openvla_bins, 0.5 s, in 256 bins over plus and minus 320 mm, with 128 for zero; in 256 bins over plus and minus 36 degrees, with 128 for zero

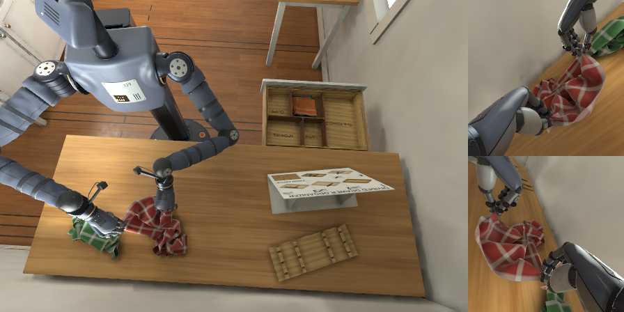R -470 279 891, 2 35 94, 72 64 -25, 0, tips 16 43 123, 21 57 125, 5 57 125, -12 52 122, -28 54 109. L -289 205 923, -1 35 94, 14 -93 35, 0, tips 14 -39 125, 21 -51 126, 4 -49 126, -12 -47 121, -27 -49 109. Base. Camera 1202, 1 -30 -95

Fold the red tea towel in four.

125 111 117 124 145 170 0 128 128 128 128 128 128 128 128 128 128 128 128 128 128 128 135 117 113 122 121 113 0 128 128 128 128 128 128 128 128 128 128 128 128 128 128 128 128 128 128
